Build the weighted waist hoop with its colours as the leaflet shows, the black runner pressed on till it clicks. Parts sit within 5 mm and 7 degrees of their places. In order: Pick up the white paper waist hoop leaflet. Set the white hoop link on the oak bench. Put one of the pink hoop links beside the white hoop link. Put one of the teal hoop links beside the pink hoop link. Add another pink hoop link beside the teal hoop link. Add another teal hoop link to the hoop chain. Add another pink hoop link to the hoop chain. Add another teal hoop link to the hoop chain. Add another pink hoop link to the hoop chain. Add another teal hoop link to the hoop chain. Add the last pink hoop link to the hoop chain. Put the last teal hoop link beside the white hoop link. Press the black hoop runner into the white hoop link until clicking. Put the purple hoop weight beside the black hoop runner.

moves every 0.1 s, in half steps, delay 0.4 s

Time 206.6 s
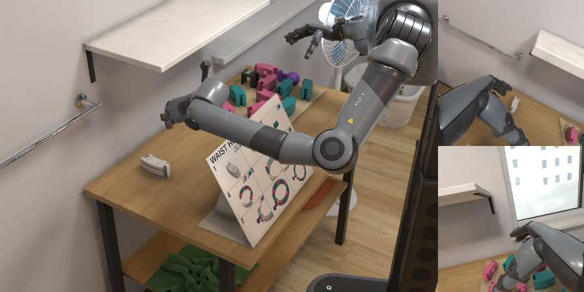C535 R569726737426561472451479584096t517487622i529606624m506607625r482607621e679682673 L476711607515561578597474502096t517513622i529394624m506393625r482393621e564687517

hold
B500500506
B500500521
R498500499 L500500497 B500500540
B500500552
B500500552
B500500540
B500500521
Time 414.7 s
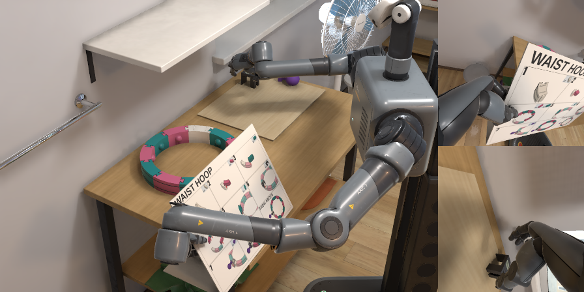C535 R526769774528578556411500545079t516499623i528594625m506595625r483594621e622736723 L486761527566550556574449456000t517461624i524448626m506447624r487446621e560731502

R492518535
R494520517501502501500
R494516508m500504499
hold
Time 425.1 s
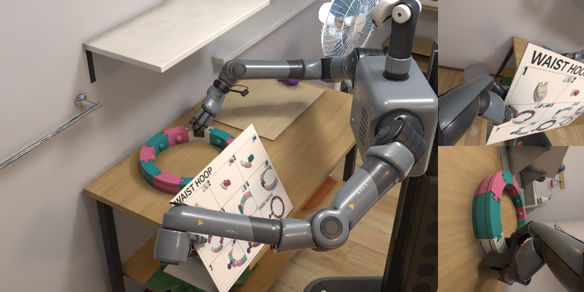C535 R480782700440579510484500401059t517509624i527585625m506585624r485578621e598741720 L486761527566550556574449456000t517461624i524448626m506447624r487446621e560731502

R501510501
R501510501
R500510500
R500510500
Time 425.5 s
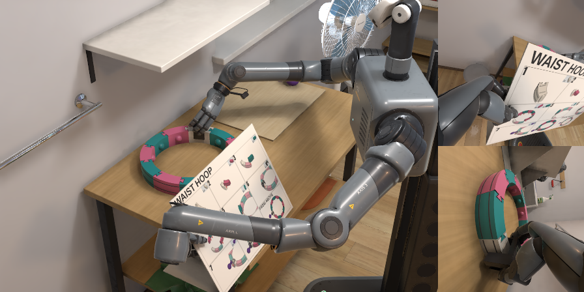C535 R480784699440579510484500401059t517509624i527585625m506585624r485578621e598742719 L486761527566550556574449456000t517461624i524448626m506447624r487446621e560731502

R501510499
R501512499
R501516499
R500520500
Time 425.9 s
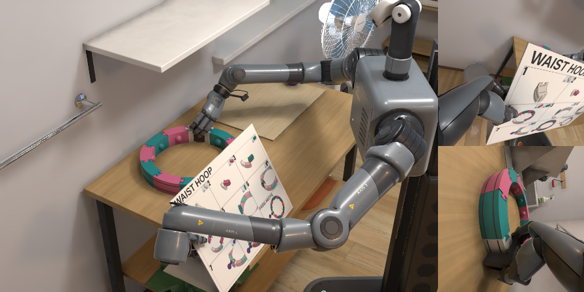C535 R480786700440579510484500401059t517509624i527585625m506585624r485578621e598742719 L486761527566550556574449456000t517461624i524448626m506447624r487446621e560731502

R501524501
R501528501
R501532501
R501536501t504534494m500488499
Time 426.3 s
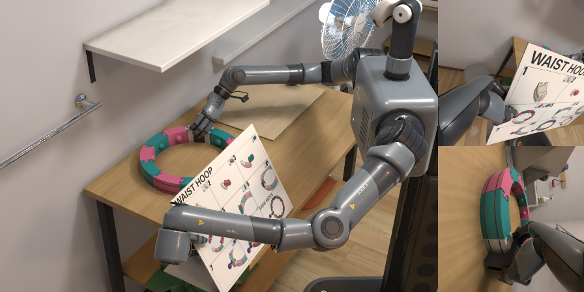C535 R480787699439579510484499401059t516509624i527584624m506585624r485578621e598743718 L486761527566550556575450456000t517461624i524448626m506447624r487446621e560731502

R497504503500500500500
R497504503500500497500
hold
hold
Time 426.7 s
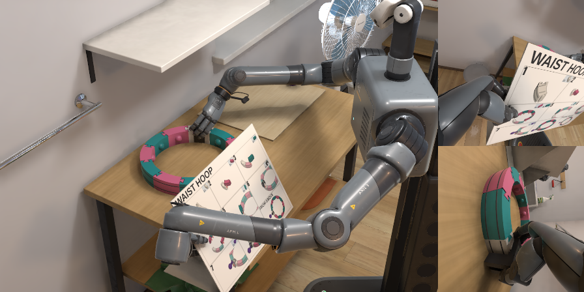C535 R480788699438578510484499401059t515509624i527584624m506585624r485578621e598743718 L486761526566550556575450456000t517461624i524448626m506447624r487446621e560731502

R503506500
hold
R499500501500500500500
hold
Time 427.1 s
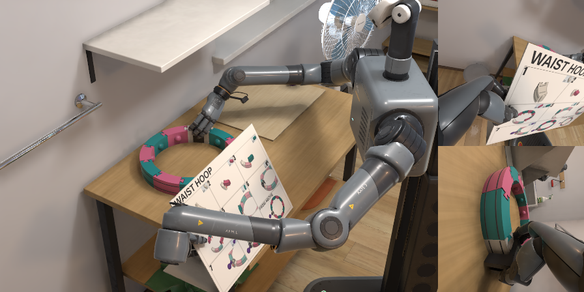C535 R479787699438578509483499401059t515509624i527584624m506585625r485578621e598743718 L486761527566550556574449456000t517461624i524448626m506447624r487446621e560731502

hold
hold
hold
R500502500t502519498i499489499m500493499
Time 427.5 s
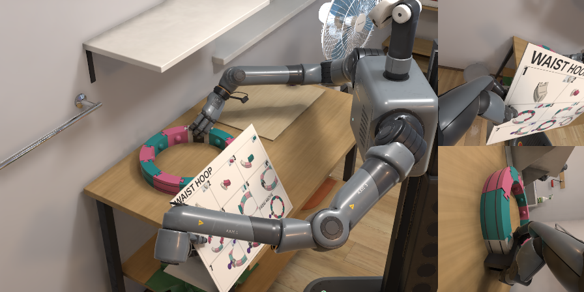C535 R479787699438578509483498401059t515509624i527584624m506585625r485578621e598743718 L486761527566550556574449456000t517461624i524448626m506447624r487446621e560731502

Rt500502500i500499500m500499500
Rt500499500i500501500m500501500r500501500
Rt500499500i500501500m500502500r500502500
Rt500499500i500502500m500502500r500503500
Rt500498500i500502500m500503500r500504500
Rt501492500i501508500m500507500r499512500
Rt502491500i501509500m500509500r499514500
Rt502494500i501506500m500505500
Rt501498500
R503492500501500499500
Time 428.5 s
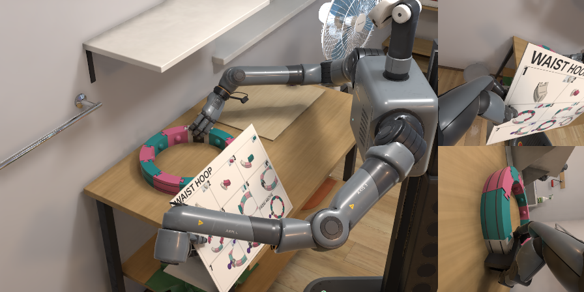C535 R479788700438578509483499401066t515505623i527588624m506589625r484582621e598743718 L486761527566550556574449456000t517461624i524448626m506447624r487446621e560731502

R503476500502500496500
R504462499t500501500
R503452500
R503458500
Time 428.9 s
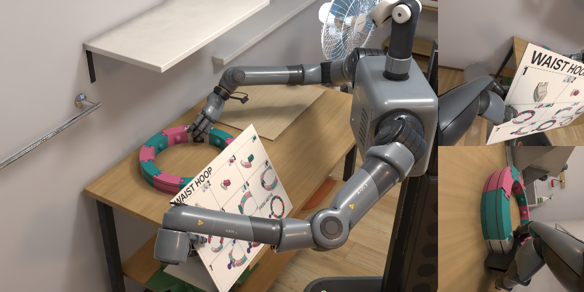C535 R479788700439578510483499401081t517498624i528595624m506595625r483595621e598743719 L486761527566550556574449456000t517461624i524448626m506447624r487446621e560731502

hold
R499494501
R499500501
hold
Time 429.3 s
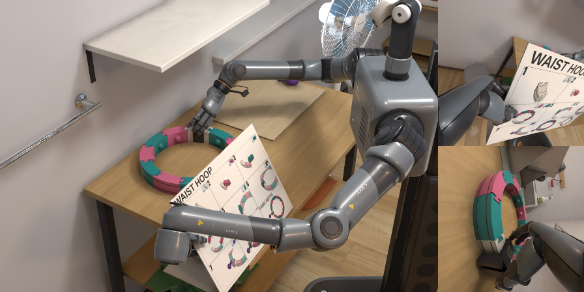C535 R480779699440579510483500401080t517499624i528595624m506595625r483595621e599740721 L486761527566550556574449456000t517461624i524448626m506447624r487446621e560731502

hold
Rt500497500i500503501m500501500r501494500
Rt500493499i500505500m500505500r502472494
Rt500490499i500505500m500509500r504451473
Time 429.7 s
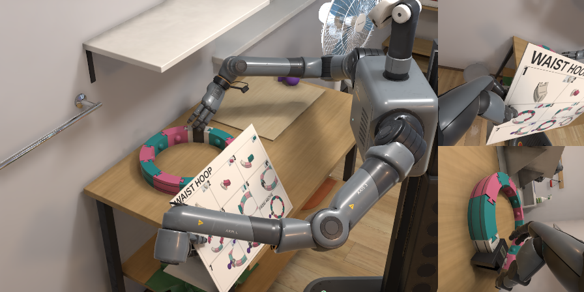C535 R480778700440579510483500401080t517499624i528595624m506595625r483595621e598739721 L486761527566550556574449456000t517461624i524448626m506447624r487446621e560731502

Rt500491499i501508499m500510500r503456454
Rr501476455
Rr500493477
Rr500498493
Rr500500496
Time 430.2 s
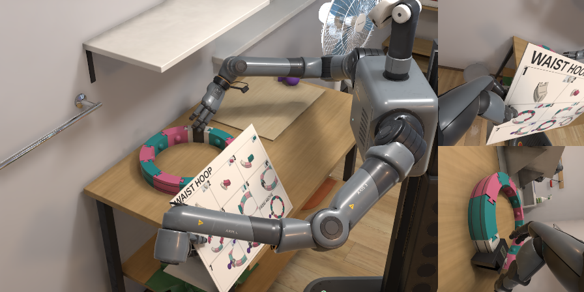C535 R480778700440579510483500401095t517490623i529601625m506602625r486554604e598739721 L486761527566550556574449456000t517461624i524448626m506447624r487446621e560731502

R501492501t500509502i499495501m500495500
R503476503500504500500t500514502i499489501m500490500
R507468504500512497500t500513502i499490500m500489500
R511476509497522494500t500505502i500497500m500501500
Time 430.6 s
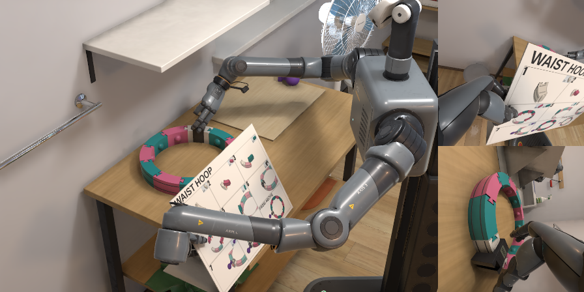C535 R480778700440579510483500401096t517487621i529605624m506607625r487540570e598739721 L486761527566550556574449456000t517461624i524448626m506447624r487446621e560731502

R515484513496530493500t500508503i500500501m500497500r500500498
R517490515497534491500t500495500i500498500m500496500r500500499
R517492517497536491500t500499498i500499499m500496499r500500501
R517494517496536493500t500499498m500496500r500500501
